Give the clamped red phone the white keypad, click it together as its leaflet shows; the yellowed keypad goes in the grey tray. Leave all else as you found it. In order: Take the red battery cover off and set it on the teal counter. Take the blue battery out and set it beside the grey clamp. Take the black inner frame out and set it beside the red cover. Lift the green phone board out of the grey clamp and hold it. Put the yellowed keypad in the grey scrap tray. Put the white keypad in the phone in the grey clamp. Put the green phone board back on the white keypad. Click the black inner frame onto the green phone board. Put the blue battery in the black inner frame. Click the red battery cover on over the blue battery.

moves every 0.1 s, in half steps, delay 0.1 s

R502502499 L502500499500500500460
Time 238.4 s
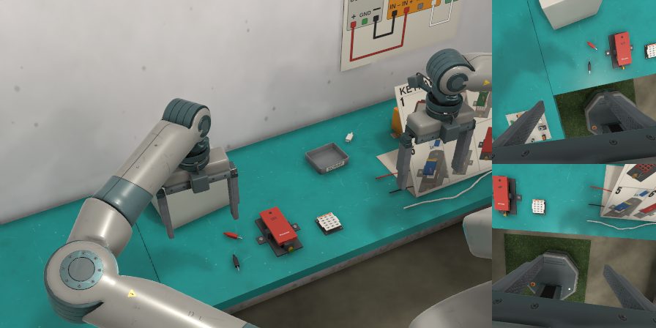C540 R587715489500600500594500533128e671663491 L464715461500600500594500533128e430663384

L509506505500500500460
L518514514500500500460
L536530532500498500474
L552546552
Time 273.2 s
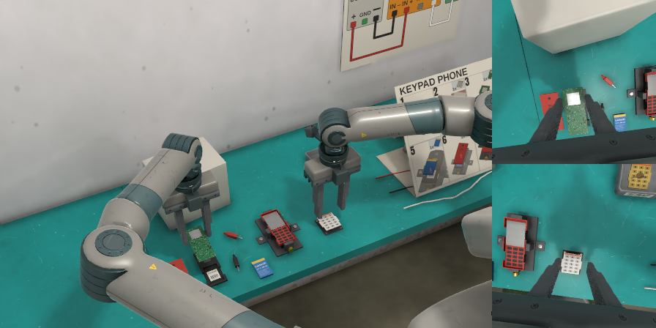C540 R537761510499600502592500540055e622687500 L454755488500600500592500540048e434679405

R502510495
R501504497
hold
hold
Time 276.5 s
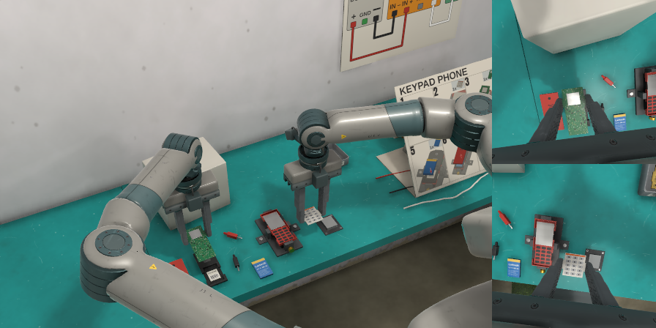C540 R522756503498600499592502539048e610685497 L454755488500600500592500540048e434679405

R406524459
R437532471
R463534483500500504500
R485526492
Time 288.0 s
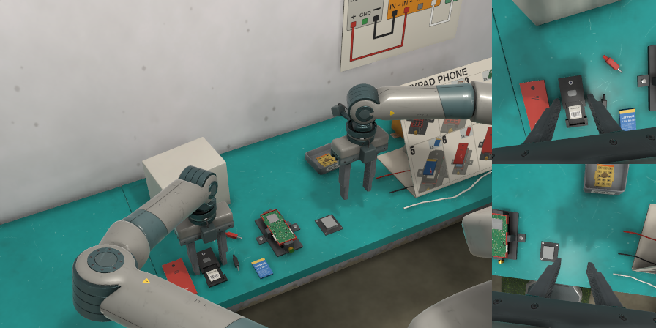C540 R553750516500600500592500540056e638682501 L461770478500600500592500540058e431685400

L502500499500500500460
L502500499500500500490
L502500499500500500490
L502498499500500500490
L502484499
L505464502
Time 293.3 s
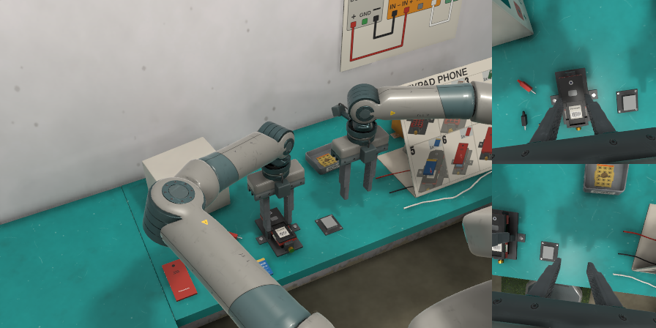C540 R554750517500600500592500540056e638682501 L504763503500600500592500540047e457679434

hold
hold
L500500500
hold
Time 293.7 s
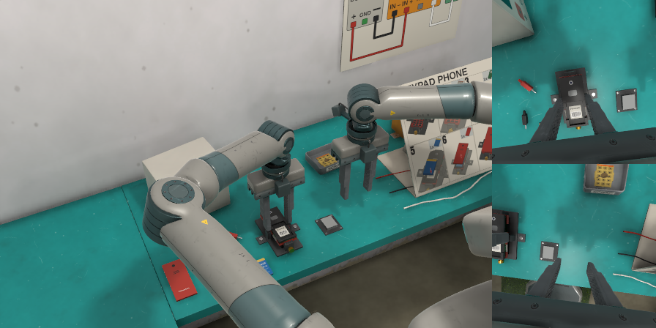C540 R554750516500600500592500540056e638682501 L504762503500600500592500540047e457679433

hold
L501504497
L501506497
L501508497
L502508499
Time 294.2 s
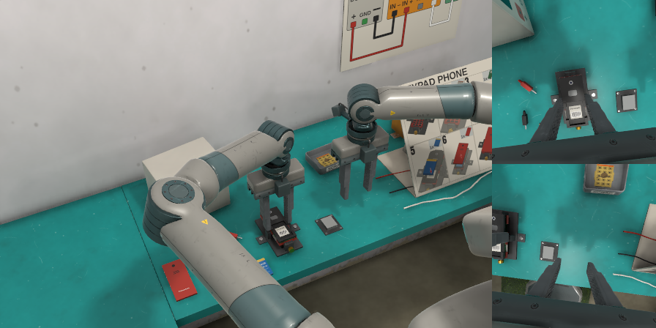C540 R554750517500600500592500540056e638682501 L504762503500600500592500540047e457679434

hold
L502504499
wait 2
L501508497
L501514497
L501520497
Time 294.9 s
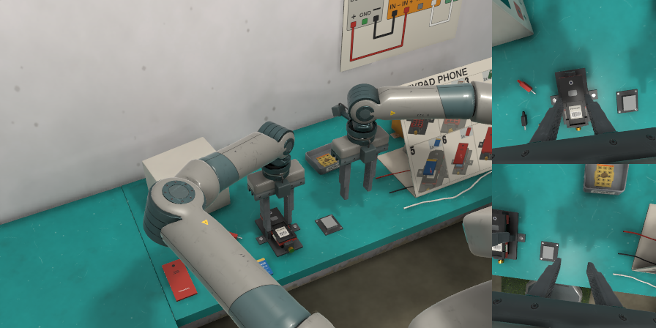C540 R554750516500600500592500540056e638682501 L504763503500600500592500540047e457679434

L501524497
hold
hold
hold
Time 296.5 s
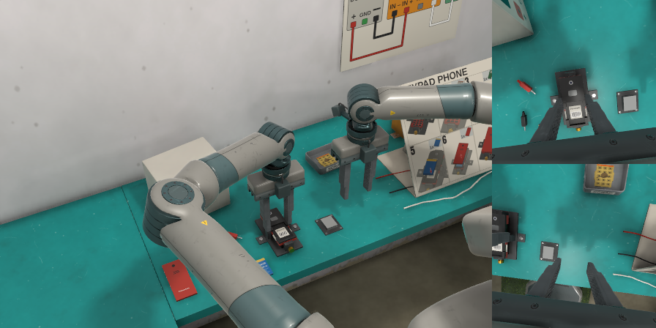C540 R554750517500600500592500540056e638682501 L504763503500600500592500540047e457680434

hold
hold
L499494498e506492504
L498478492e504480498
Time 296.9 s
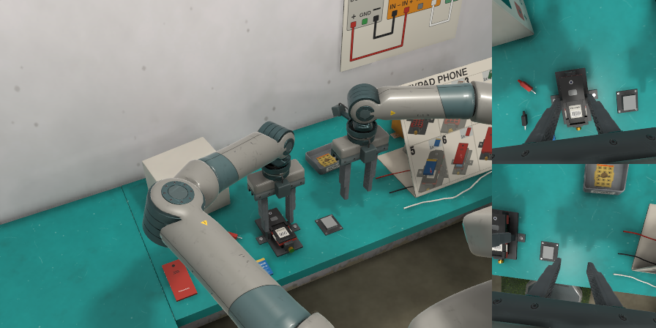C540 R554750517500600500592500540056e638682501 L504762503500600500592500540056e457679434

L490466471
L478462437
L466472403
L456486379
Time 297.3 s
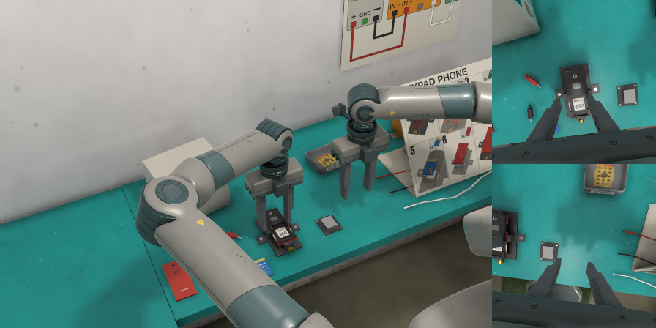C540 R554750517500600500592501540056e638682501 L502758498500600501592500540056e455676431

L455510375
L457536385
L468554411e452522443
L481560443
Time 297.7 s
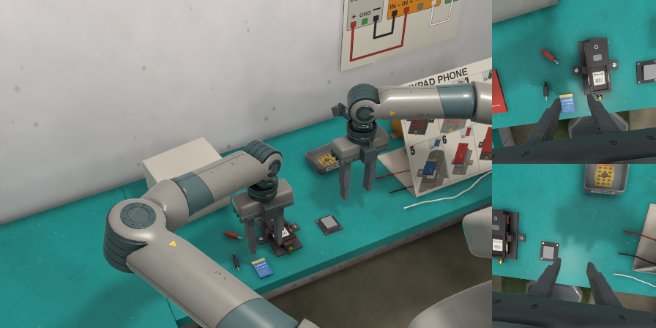C540 R554750516500600500592500540056e638682501 L495759480500600501592500540056e443675417

L491548469
L498530487
hold
L501506497
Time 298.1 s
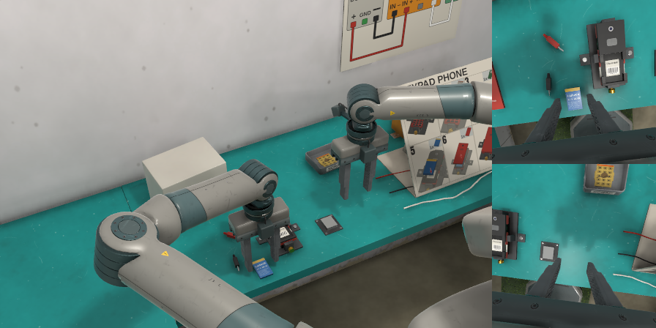C540 R554750517500600500592500540056e638682501 L493766475500600501592500540056e439679413

hold
hold
L501512497500500500487
L501520497
L501526497
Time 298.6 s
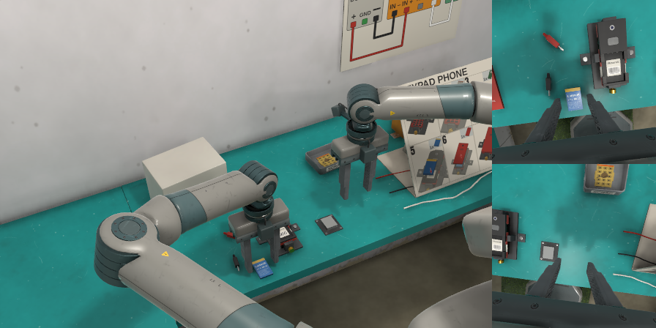C540 R554750516500600500592500540056e638682501 L493767475500600500592500540056e439679413

L502524499
hold
L502510499
hold
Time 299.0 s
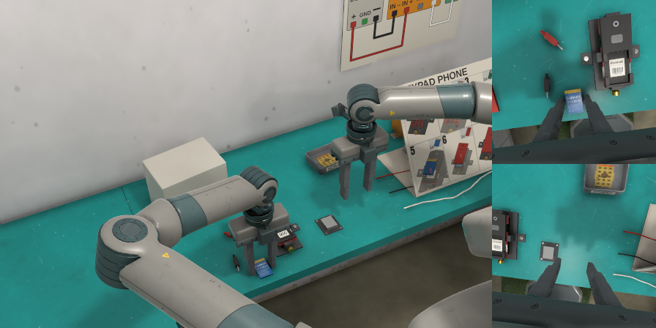C540 R554750516500600500592500540056e638682501 L493770475500600500592500540043e439681413

hold
hold
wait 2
L502500499500500500484
hold
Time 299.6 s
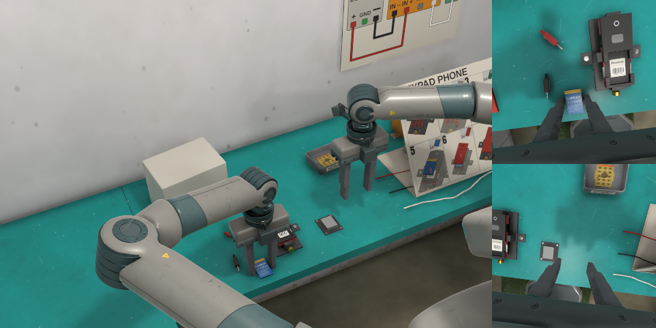C540 R554750516500600500592500540056e638682501 L493771475500600500592500540043e439681413

hold
hold
L502492499
L504478498
L507454505500500500490
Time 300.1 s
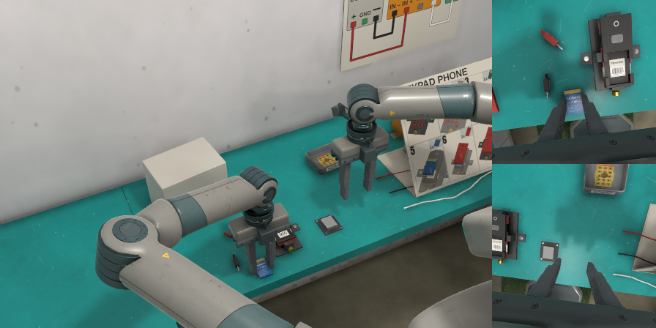C540 R554750516500600500592500540056e638682501 L493770475500600500592500540033e439681413

L516428519e516460510
L529422546501500497500e532456529
L549434576502500495500
L560462595503500492500
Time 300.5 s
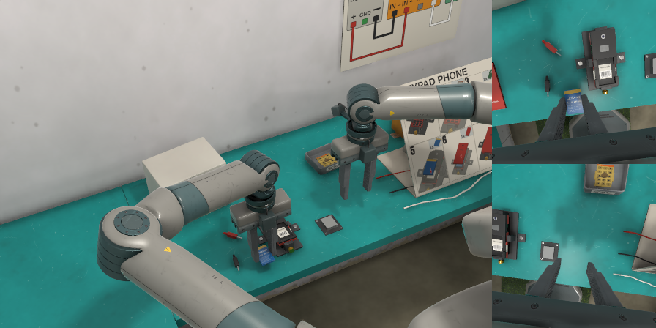C540 R553750516500600500592500540056e638682501 L495760479501600500592499540033e440677414

L566488603505500491500
L557508590505500491500
L542522562
L523526533
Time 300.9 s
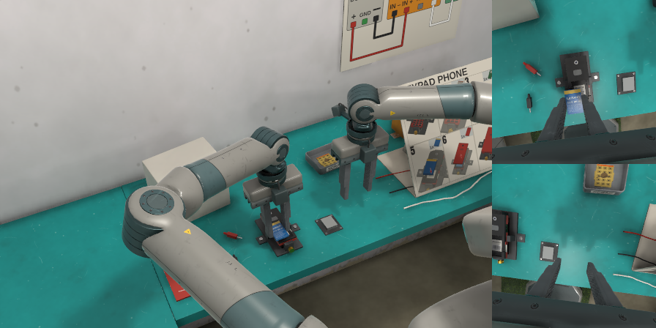C540 R554750517500600500592500540056e638682501 L504758494505600501591494540033e449676425

hold
hold
L503504501
hold
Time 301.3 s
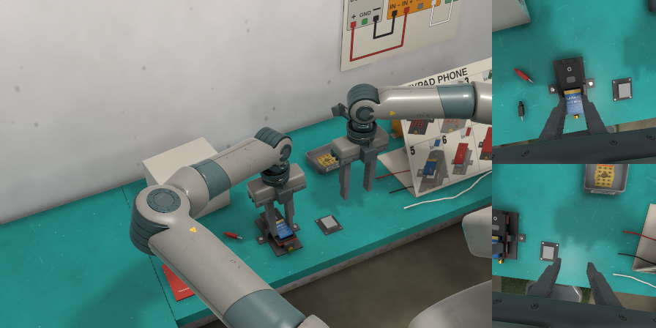C540 R554750516500600500592500540056e638682501 L506760497506600502591493540033e452679428

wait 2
L501502497
L502504499
L502506499
L502506499
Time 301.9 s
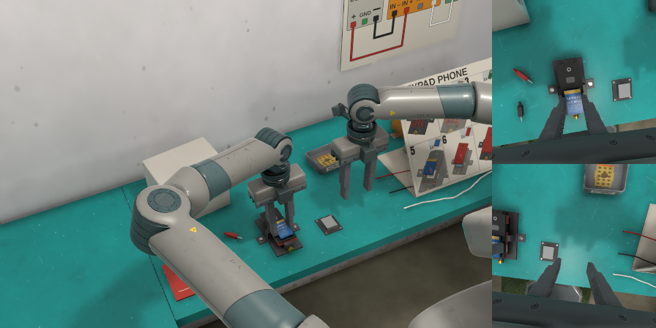C540 R554750516500600500592500540056e638682501 L506761497506600502591493540033e452679429

L501506497
L498504496
L498504496
L499504498
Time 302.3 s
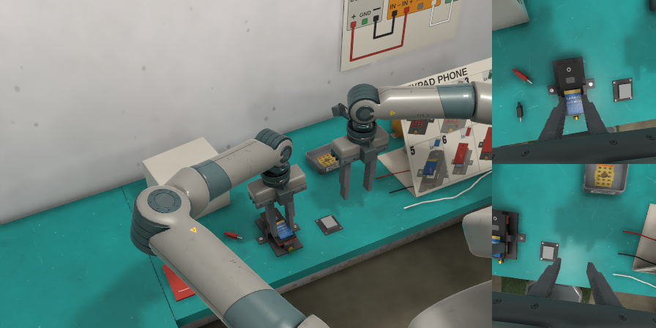C540 R554750517500600500592500540056e638682501 L506762497506600502591493540033e452679429

L501506497499500503500
L502508499497500508500
L502510499496500511500
L502510499496500511500
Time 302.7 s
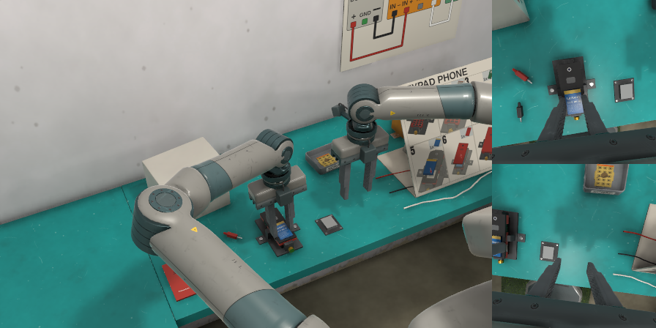C540 R554750516500600500592500540056e638682501 L506762497505600502591495540033e452679429

L502508499497500508500
hold
hold
hold
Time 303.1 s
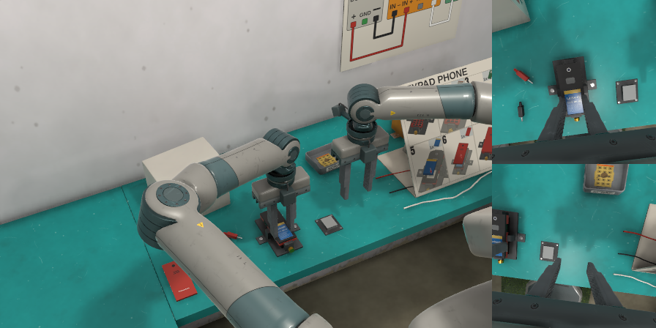C540 R554750516500600500592500540056e638682501 L506763497500600500592500540033e455679431

L501502497500500500529
hold
hold
L501500497
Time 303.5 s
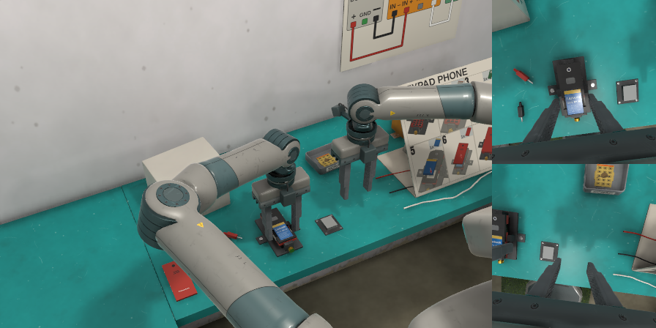C540 R554750517500600500592500540056e638682501 L506763497500600500592500540062e455679432

L501498497
L499486498e505488502
L493472495e499480494
L468462485e485476478
L439460470e463480456
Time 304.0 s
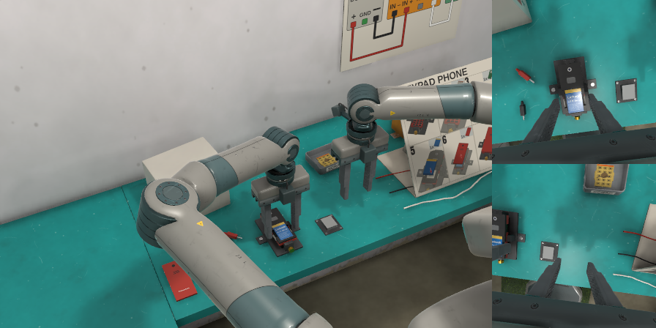C540 R554750517500600500592500540056e638682501 L506761497500600500592500540062e455677431

L408470458e445488438
L388482448e434498423
L377494444e430506416
L372498443e434508414
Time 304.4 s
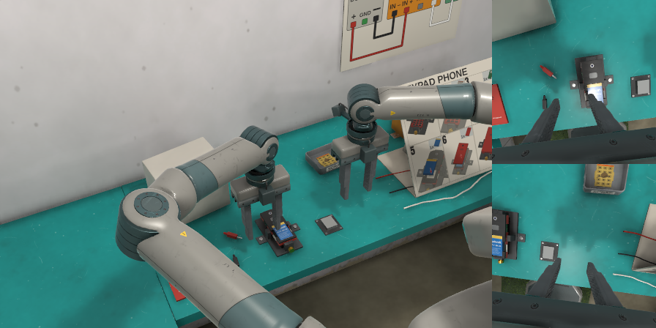C540 R554750516500600500592500540056e638682501 L492756491500600500592500540062e447675422

L371500441
L371500441
L373502440
L371502441
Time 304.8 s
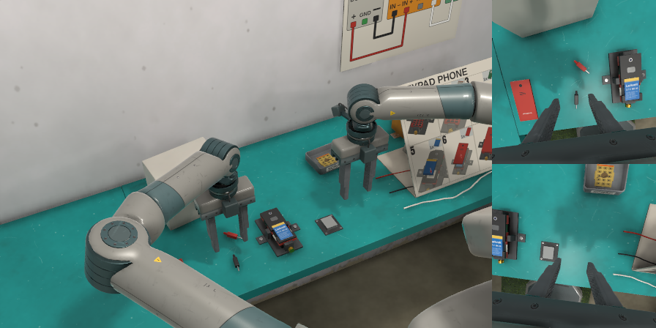C540 R554750516500600500592500540056e638682501 L472756482501600501592499540062e436676408

L373506442e458518418
L379512443e464514422
L394532452
L416550461
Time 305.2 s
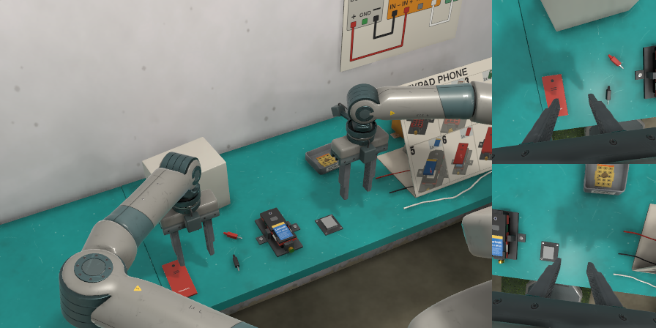C540 R553750516500600500592500540056e638682501 L453757473501600500592499540062e429680393

L446558475
L471552485
L488534495
L498518496
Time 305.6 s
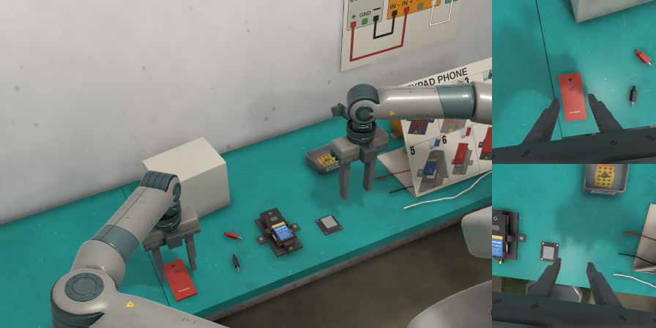C540 R553750516500600500592500540056e638682501 L444765469501600500592499540062e426684387

L501508497
hold
hold
hold
hold
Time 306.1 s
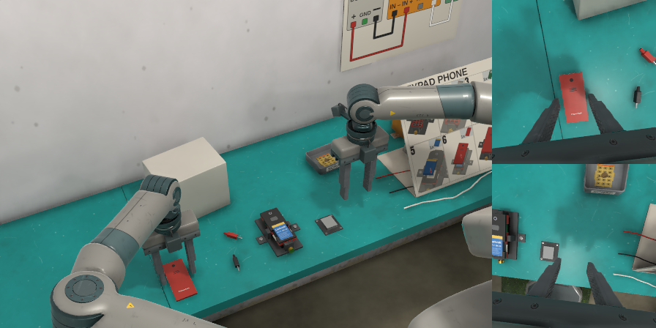C540 R553750516500600500592500540056e638682501 L443767469500600500592500540062e426685387

hold
hold
L504498500
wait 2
L504510500
L504520498
L502526499
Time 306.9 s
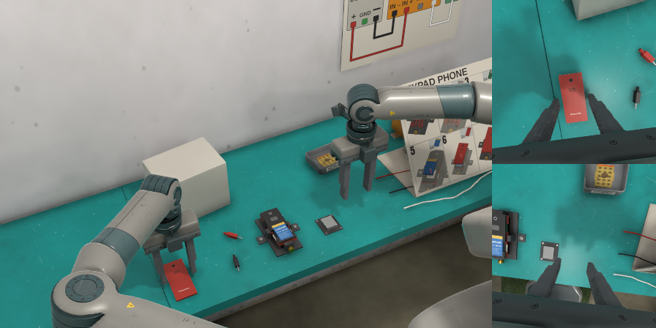C540 R553750516500600500592500540056e638682501 L444767469500600500592500540062e426685387

L502526499
hold
hold
hold
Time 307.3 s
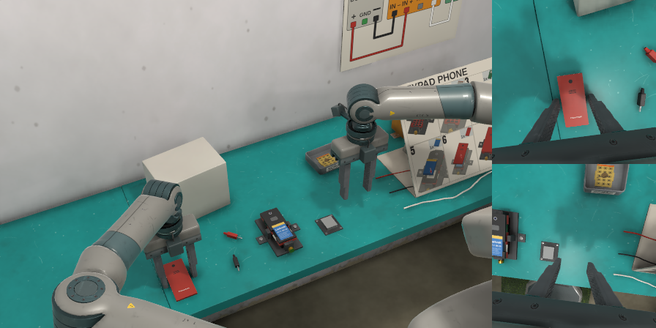C540 R553750516500600500592500540056e638682501 L444771469500600500592500540062e426687388

hold
L502500499500500500460
L502500499500500500460
L502500499500500500460
L502500499501500502490
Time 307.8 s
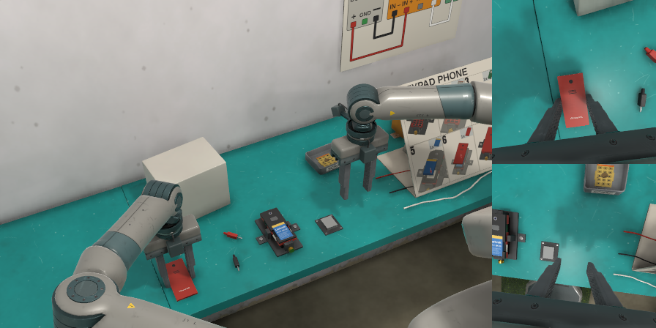C540 R553750516500600500592500540056e638682501 L443771469500600500592500540051e426687388

L504498498501500502490
L504486498500500500490
L504468500500500500500
L514440506e508472512
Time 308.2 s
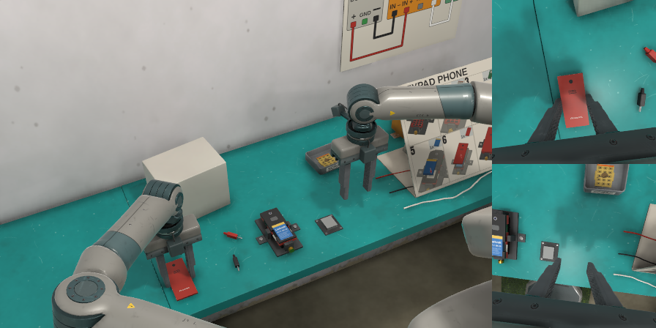C540 R553750516500600500592500540056e638682501 L444770469500600500592500540050e426687388

L531422514e514456520
L561424530
L589440545499500498500
L610464557501500497500
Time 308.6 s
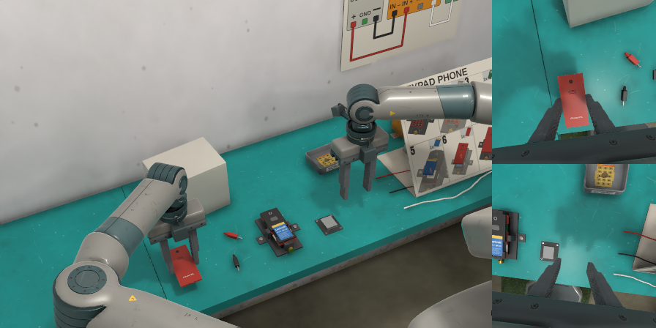C540 R553750516500600500592500540056e638682501 L449759472500600501592500540050e427682389

L623484565
L628496566501500497500e551482595
L631500567503500496500
L631500567
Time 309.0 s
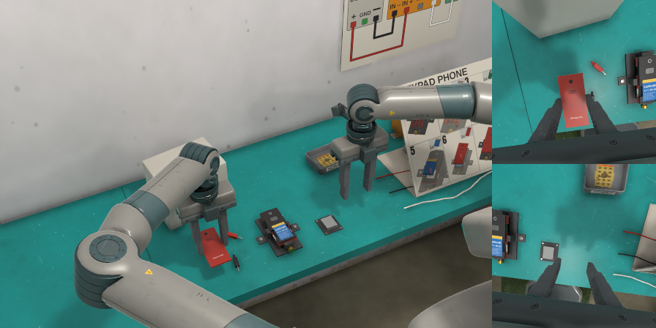C540 R553750517500600500592500540056e638682501 L467756482501600500592499540050e433678402

L631500567503500496500
L633500566502500495500e572492598
L631502567
L622506563
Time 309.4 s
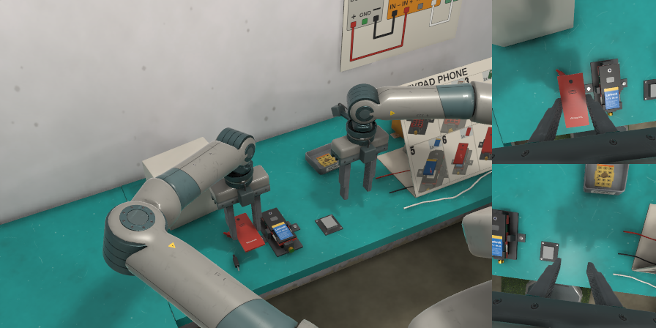C540 R553750516500600500592500540056e638682501 L486756493503600501591497540050e442677417

L610514556503500496500
L580522541
L550528525
L525524510
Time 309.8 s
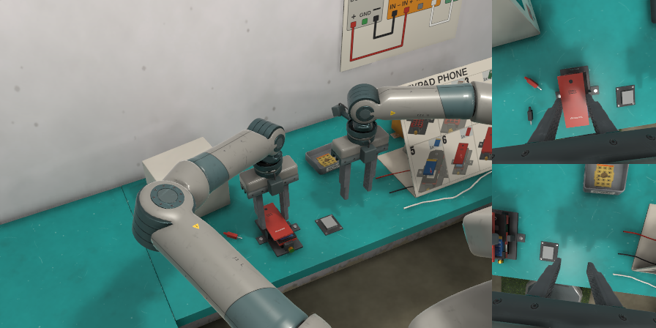C540 R554750517500600500592500540056e638682501 L502758502504600502591495540050e453677429

hold
hold
hold
hold
hold
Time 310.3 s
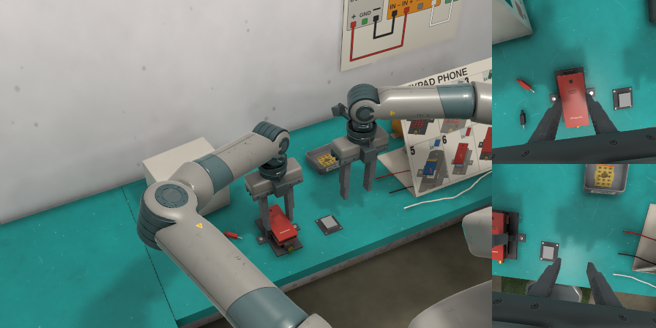C540 R554750516500600500592500540056e638682501 L504761503505600502591495540050e454679431

hold
L499500498
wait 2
L499504498
L496506497
L496508497
L499508498
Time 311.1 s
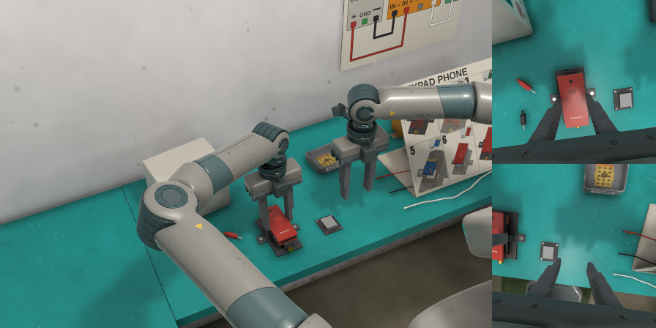C540 R554750517500600500592500540056e638682501 L504761503505600502591495540050e454679431

hold
L504504498
L504506498499500503500
L504506498499500507500
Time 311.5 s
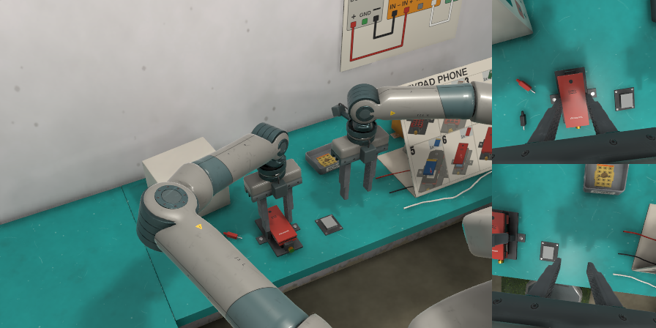C540 R554750516500600500592500540056e638682501 L504762503505600502591495540050e454680431

L502506499497500508500
L502504499497500508500
L501504497496500506500
hold
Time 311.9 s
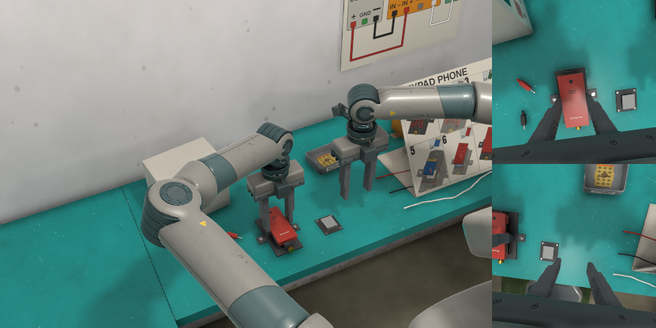C540 R554750516500600500592500540056e638682501 L504762503501600501592499540050e456679433

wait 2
L499508498
L499512498
L499516498
L499520498
